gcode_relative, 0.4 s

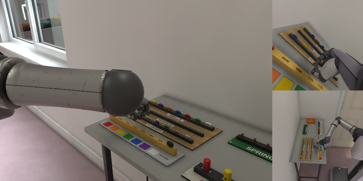R 493 -107 824, 10 0 -100, 99 -4 10, 0, tips 14 32 90, 16 45 92, 6 37 56, -8 35 50. Base. Camera 8 -771 1265, 54 75 -38, 80 -60 -5

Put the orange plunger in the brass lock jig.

G91 G1 X-24.2 Y46.3 Z-4.6
